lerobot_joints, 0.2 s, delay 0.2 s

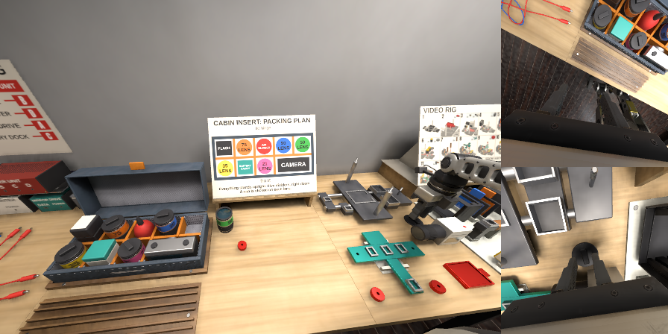R joints 55 83 -80 44 106 -70 -33, 285 -713 40, 0 0 -100, -16 -99 0, 28. L joints 89 81 -65 120 102 -110 42, 331 350 273, 0 0 -100, 0 -100 0, 62. Torso joints 466. Base. Head -20 34. Camera 123 -30 507, 77 -28 -57, -34 -94 0
{"right_j1.pos": 54.8, "right_j2.pos": 83.4, "right_j3.pos": -79.9, "right_j4.pos": 44.2, "right_j5.pos": 105.7, "right_j6.pos": -70.1, "right_j7.pos": -33.1, "right_grip.pos": 26, "left_j1.pos": 89.0, "left_j2.pos": 80.7, "left_j3.pos": -65.2, "left_j4.pos": 120.0, "left_j5.pos": 102.3, "left_j6.pos": -110.4, "left_j7.pos": 41.7, "left_grip.pos": 56, "t1.pos": 465.6, "forward.pos": 0.0, "left.pos": 0.0, "turn_left.pos": 0.0, "pan.pos": -20.1, "tilt.pos": 34.5}

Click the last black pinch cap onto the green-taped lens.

{"right_j1.pos": 52.5, "right_j2.pos": 81.3, "right_j3.pos": -80.3, "right_j4.pos": 41.5, "right_j5.pos": 107.7, "right_j6.pos": -68.1, "right_j7.pos": -34.8, "right_grip.pos": 26, "left_j1.pos": 89.0, "left_j2.pos": 80.7, "left_j3.pos": -65.2, "left_j4.pos": 120.0, "left_j5.pos": 102.3, "left_j6.pos": -110.4, "left_j7.pos": 41.7, "left_grip.pos": 56, "t1.pos": 465.7, "forward.pos": 0.0, "left.pos": 0.0, "turn_left.pos": 0.0, "pan.pos": -20.1, "tilt.pos": 34.5}
